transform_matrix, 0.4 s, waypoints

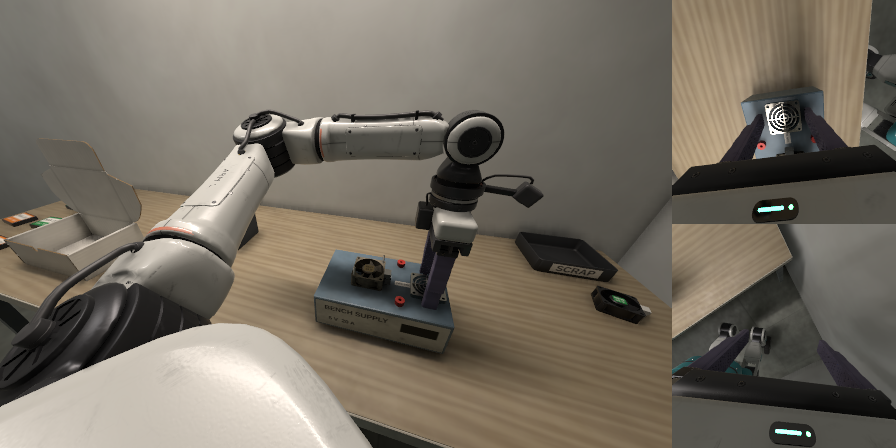R 397 -314 305, 0 0 -100, 0 -100 0, 128. L 441 222 93, 0 0 -100, -78 -63 0, 76. Base. Head 54 30. Camera 122 74 401, 50 70 -50, 81 -58 0
right matrix: 1.000 0.001 -0.001 0.397 0.001 -1.000 0.000 -0.314 -0.001 0.000 -1.000 0.305; gripper: 0.128
left matrix: 0.627 -0.779 0.002 0.441 -0.779 -0.627 0.002 0.222 0.000 -0.003 -1.000 0.093; gripper: 0.076
base: 0.000 0.000 0.000
head: 0.951 0.528

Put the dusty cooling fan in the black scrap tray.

left matrix: 0.627 -0.779 0.003 0.439 -0.779 -0.627 0.002 0.223 0.000 -0.003 -1.000 0.140
